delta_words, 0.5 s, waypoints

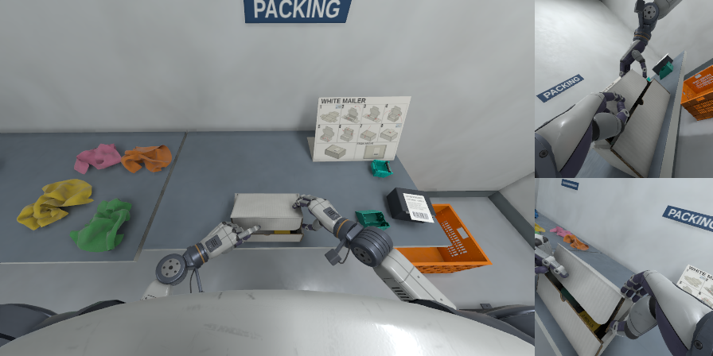R 112 552 259, -44 85 28, -36 -46 81, 55, tips 14 11 124, 21 81 125, 4 80 125, -12 75 121, -28 76 109. L -82 602 210, 45 75 49, -67 65 -37, 0, tips 32 -78 94, 30 -111 121, 5 -40 64, -10 -38 58, -22 -37 54. Base. Head 0 53. Camera 1485, 0 80 60, 100 0 0

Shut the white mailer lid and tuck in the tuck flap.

R left 2 down 3 near 8 tipnear 4 ccw 1 tipright 3 open 2t500498500i500502500m500503500r500505500l500504500 L down 8 near 1 tipaway 0t501501500i497503500m500500500r500500501l500500500 B500500500 E499500
